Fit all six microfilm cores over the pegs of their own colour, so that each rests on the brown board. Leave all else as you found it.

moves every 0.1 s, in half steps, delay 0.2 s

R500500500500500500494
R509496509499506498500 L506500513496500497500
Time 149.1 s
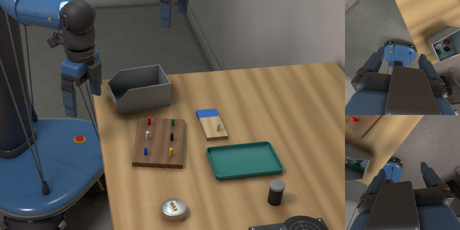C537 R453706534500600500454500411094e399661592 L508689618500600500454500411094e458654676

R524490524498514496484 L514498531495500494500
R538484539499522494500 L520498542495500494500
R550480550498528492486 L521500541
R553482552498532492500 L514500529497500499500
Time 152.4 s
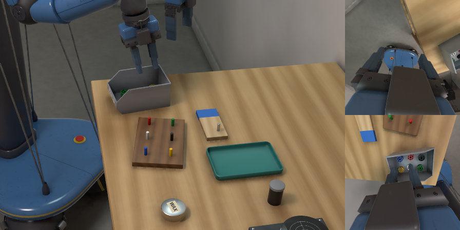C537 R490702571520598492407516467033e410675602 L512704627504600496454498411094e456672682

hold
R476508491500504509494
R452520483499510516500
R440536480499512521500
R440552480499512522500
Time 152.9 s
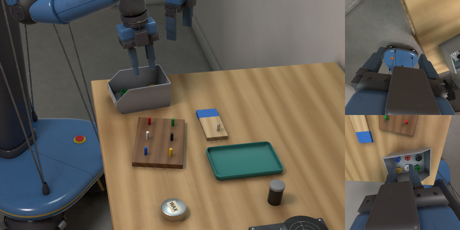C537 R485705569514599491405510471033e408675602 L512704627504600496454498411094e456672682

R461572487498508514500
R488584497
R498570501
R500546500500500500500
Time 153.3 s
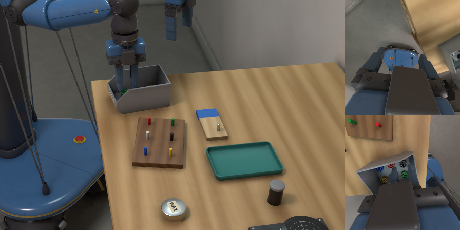C537 R477720566502599490403500476027e404677603 L512704627504600496454498411094e456672682

R500522500
R500506500
hold
R498500501500500500493
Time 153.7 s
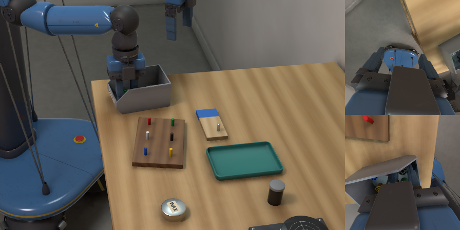C537 R477726566502599490403500476027e403677604 L512704627504600496454498411094e456672682

hold
hold
hold
R500494500
R500470500500500500495
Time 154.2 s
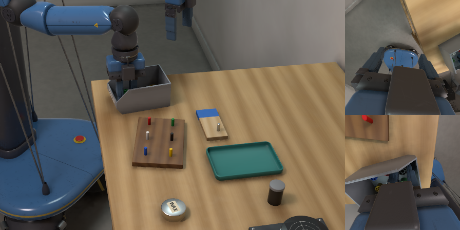C537 R477726566502599490403500476024e403677604 L512704627504600496454498411094e456672682

R500442500
R502418499
R506408493
R525428468500496500500
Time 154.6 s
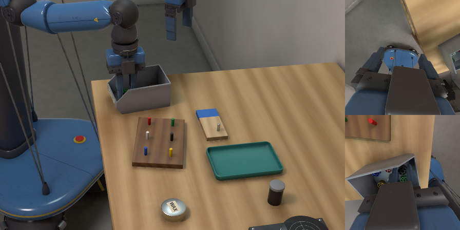C537 R477717566503599490403500476024e404677603 L512704627504600496454498411094e456672682

R544460442501492502500
R556484425501492502500
R561500418500492500500
R561510418499490498500
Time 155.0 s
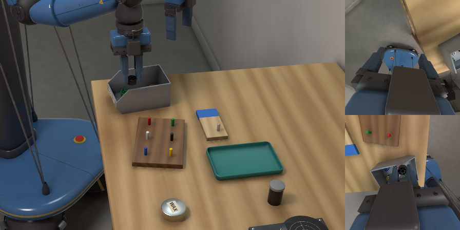C537 R484704557502600491404500473024e416671595 L512704627504600496454498411094e456672682

R561512418499490498500
R559514419499490498500
R558514422499492498500
R549514435498492496500
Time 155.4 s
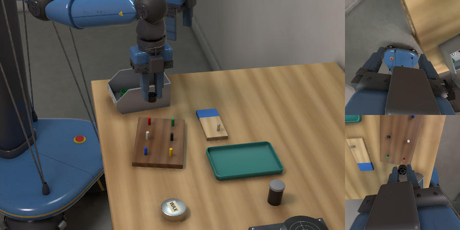C537 R497707539502600491406499466024e430659583 L512704627504600496454498411094e456672682

R537510452
R521506475499498498500
hold
hold
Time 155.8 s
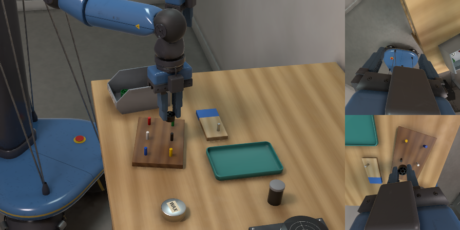C537 R507709526504600491408500462024e438647575 L512705627504600496454498411094e456672682

hold
hold
hold
R500516500
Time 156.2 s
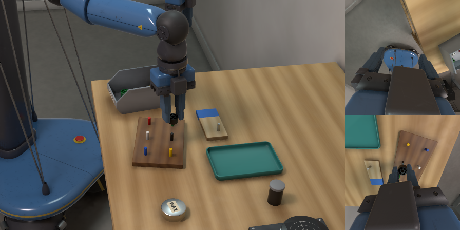C537 R507709526504600491408500462024e438647575 L512704627504600496454498411094e456672682

R498530501498500501500
R498534501
R499530503
R501522502
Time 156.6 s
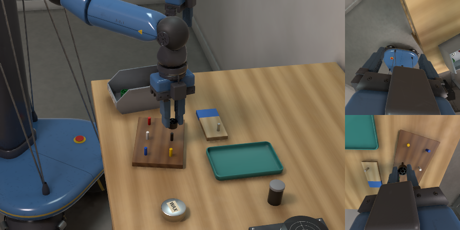C537 R507715526503599490408500462024e438647575 L512704627504600496454498411094e456672682

R500514500
R500512500
R500516500
R500524500
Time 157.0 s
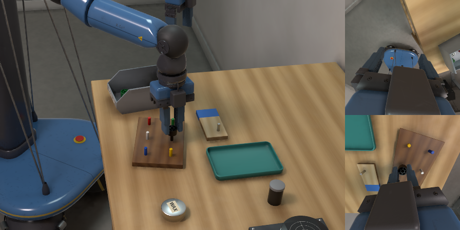C537 R507719526504599490408500462024e439646575 L512704627504600496454498411094e456672682

R500526500
R500516500
hold
hold
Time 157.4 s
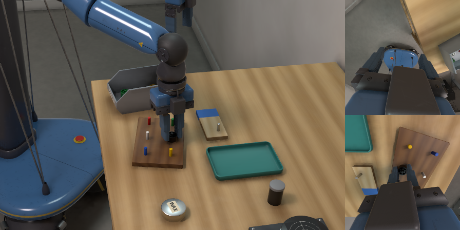C537 R507724526504599490408500462024e440644574 L512704627504600496454498411094e456672682

R498500501500500500510
hold
hold
hold
R500494500
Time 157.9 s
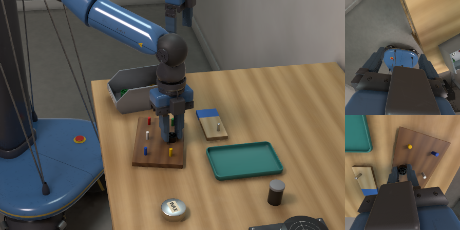C537 R507724526504599490408500462034e440645574 L512704627504600496454498411094e456672682

R501472502
R497448508
R486440531503500501500
R473444555504502500500
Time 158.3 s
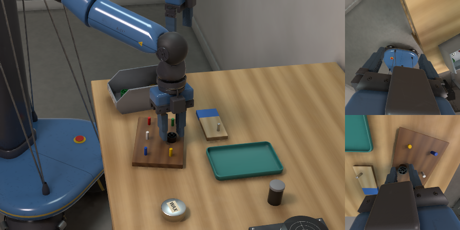C537 R507720526504599490408500462034e438648576 L512704627504600496454498411094e456672682

R463456572505504502500
R459468583506504504500
R458482588506504504500
R457496591506504504500
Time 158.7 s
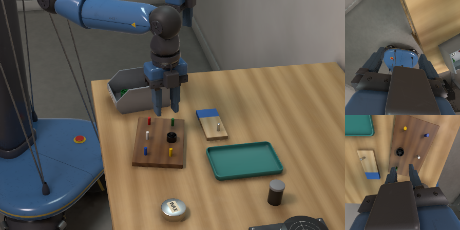C537 R501709539503600493407501463034e429660585 L512704627504600496454498411094e456672682

R457502591506504504500
R458502588506504504500
R464504574505504502500
R473504555504504500500
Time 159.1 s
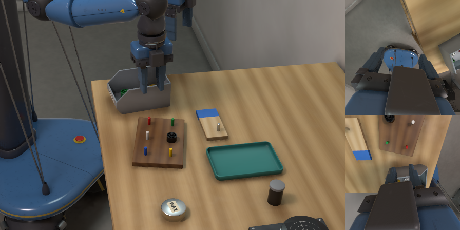C537 R491707559501600497406500466034e420669595 L512704627504600496454498411094e456672682

R486502531
R496500511
hold
hold
